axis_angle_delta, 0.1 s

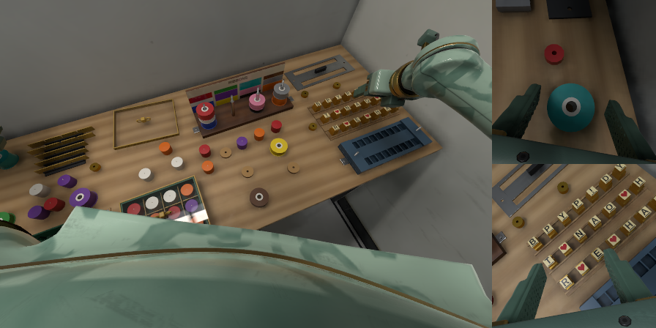R 563 -273 176, 57 1 -82, 1 -100 0, 65. L 292 811 55, -10 60 -79, 98 18 1, 72. Base. Camera 121 9 568, 43 6 -90, 14 -99 0

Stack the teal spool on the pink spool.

right position: 0.0 0.0 0.0
left position: 0.0 0.0 -1.7; rotation: 0.52 -0.70 -0.49 0.1
base: 0.0 0.0 0.0
